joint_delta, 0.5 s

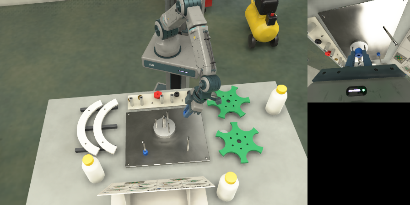R joints -45 36 -11 90 -19 64 -63, 531 252 144, 12 -39 -91, 95 31 -1, 23. Torso joints 550. Base. Camera 1307 450 1259, -56 -26 -79, -34 94 -7

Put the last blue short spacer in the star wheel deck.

R556633523205504621391477 B500500500
